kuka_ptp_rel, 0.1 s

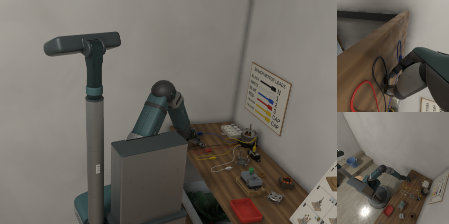R joints 58 35 111 -24 -63, 377 -557 15, -17 -75 -64, 98 -22 0, 10, tips 15 29 124, 15 65 125, 6 43 74. Torso joints 510. Base. Camera -1005 475 943, 79 -46 -40, -48 -88 7

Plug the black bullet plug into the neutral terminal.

PTP_REL {A1 0.01, A2 0.08, A3 0.00, A4 -0.09, A5 -0.01}
GRIP(4.4)
SET_thumb({thumb_x 0.0, thumb_y 3.6, thumb_z -1.1})
SET_index({index_x 0.1, index_y -2.8, index_z -1.1})
